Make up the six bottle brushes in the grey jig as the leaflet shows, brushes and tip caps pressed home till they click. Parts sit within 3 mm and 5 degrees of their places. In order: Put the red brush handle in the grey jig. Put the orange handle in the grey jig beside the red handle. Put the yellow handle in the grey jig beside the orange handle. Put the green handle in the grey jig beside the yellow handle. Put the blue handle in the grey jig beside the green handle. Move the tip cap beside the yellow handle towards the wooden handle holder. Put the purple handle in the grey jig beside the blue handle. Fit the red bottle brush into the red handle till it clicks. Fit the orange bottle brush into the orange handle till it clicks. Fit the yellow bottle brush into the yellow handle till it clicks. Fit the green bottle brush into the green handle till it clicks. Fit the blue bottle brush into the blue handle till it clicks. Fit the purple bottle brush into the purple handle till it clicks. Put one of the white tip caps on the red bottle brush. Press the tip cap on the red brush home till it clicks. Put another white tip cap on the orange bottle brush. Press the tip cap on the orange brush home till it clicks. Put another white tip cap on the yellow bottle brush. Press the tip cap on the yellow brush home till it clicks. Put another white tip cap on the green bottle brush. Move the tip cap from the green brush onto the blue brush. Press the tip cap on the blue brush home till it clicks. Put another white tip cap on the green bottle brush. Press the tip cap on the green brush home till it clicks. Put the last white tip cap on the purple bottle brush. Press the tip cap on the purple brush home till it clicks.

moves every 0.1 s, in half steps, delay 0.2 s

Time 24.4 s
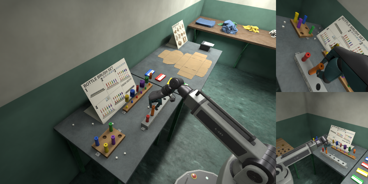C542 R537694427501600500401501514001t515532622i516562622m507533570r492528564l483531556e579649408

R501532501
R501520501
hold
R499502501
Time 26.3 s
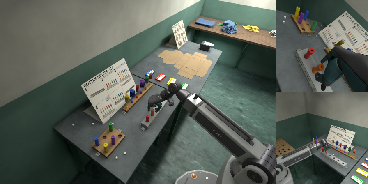C542 R536701427501600500401501514017t515522622i515573623m507534580r492529573l482531565e580654408

R493432496m500501503r500501503l500501505
R485414487m500501503r500501502l500501502
R467416471m500501503r499501502l500501502
R449428455499500501500m500501503
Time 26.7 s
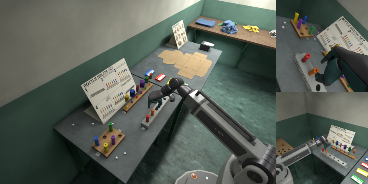C542 R535687425501600500401501514017t515522622i515573623m506535583r492530577l482532569e578643407

R435450440
R427472431m500501502
R422488428
R422496428
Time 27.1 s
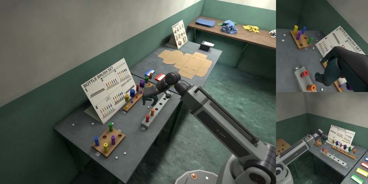C542 R522675412501600500401501514018t515522622i515573623m506536586r491531578l482532570e567633397

R423498427
R423498427
R423498427
R423500427
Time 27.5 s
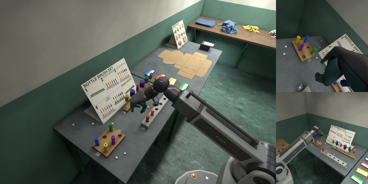C542 R504674396501600500401501514018t515522622i515573623m506537587r491531579l482532570e552632384

R423500427
R423500427
R423500427500500503500
R426502430
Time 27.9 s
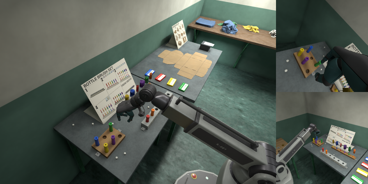C542 R487674379502600500401501514018t515522622i515573623m506537587r491531579l482532570e536631370

R434516439
R442534447
R460562463
R477586478
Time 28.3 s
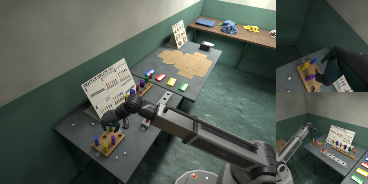C542 R471678364501600500401501514018t515522622i515573623m506537587r491531579l482532570e523634358

R490592490
R497582497
R499560501
R500538503
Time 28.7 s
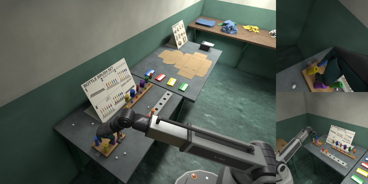C542 R468697361501600500401501514018t515522622i515573623m506537587r491531579l482532570e520650355

R501518501
R500504503
R500500503
hold
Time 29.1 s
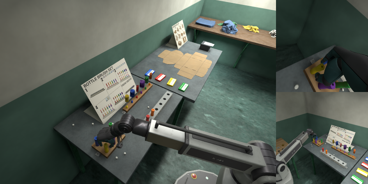C542 R468702361500600500401500514018t515522622i515573623m506537587r491531579l482532570e520655355

Rt500502500i500493499
Rt500505500i501490499
R503498503i501492499
Rt500504500i500498500
Rt500504500
Rt500504500i499500500
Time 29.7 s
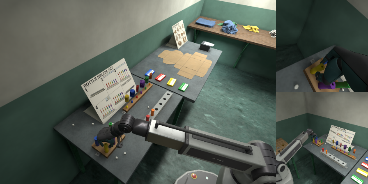C542 R468702361500600500401500514010t515526622i516564622m506537587r491531579l482532570e521655356

Rt500504500i500497500
R500500503t500505500i501496499
Rt500502500i500502500
Rt501506498i501496499m500499499r500500498l501500500
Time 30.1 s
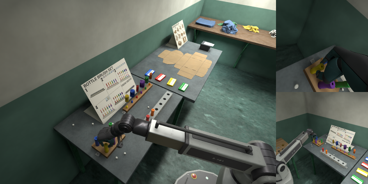C542 R468702361500600500401500514006t515530622i515565623m506537587r491531579l482532570e520655356

Rt501512495i501488497m500498496r501499496l501499497
Rt502517493i503481495l502499496
R500496503m500498496r500499496
R500480503t502515495m500498496r500499496l502500496
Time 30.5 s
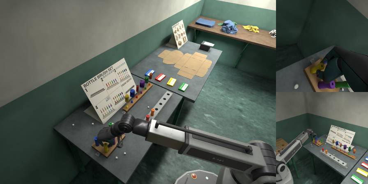C542 R468702361500600500401500514003t515532621i515564622m506535585r491531577l482532569e520655356

R501458501i502483496m500498496r500499496l501499496
R504434504500502500500m500499496r500499496l501499496
R508416512500504500500m500499496r500499496l501499496
R520410525500504500500t502516494m500499496r500499496l501500496
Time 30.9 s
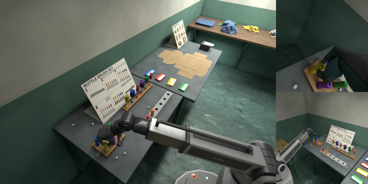C542 R468695361500600500401500514001t515532621i516563622m507533580r492530573l483531563e521647356

R534414536500504500500i502486496m500499496r500499496
R549434552500506500500m500499496r500499496
R560458567499506499500t502518493m500499496r500500496l500500498
R568478573499506499500
